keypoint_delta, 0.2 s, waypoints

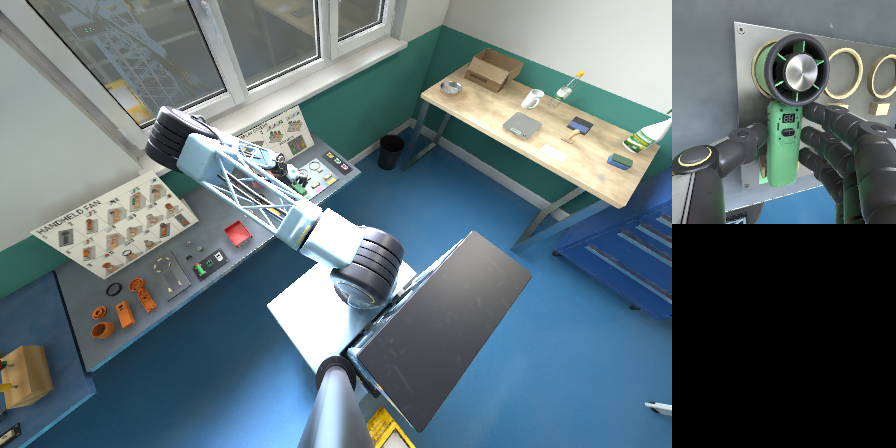R -218 974 768, 19 94 28, 70 -33 63, 35, tips 0 -30 175, 30 28 178, 0 28 178, -30 28 178. Camera 1024, 0 88 48, 100 0 0

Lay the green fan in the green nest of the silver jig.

R501499499497502497503499503t500499500i500501500m500501500r500501500
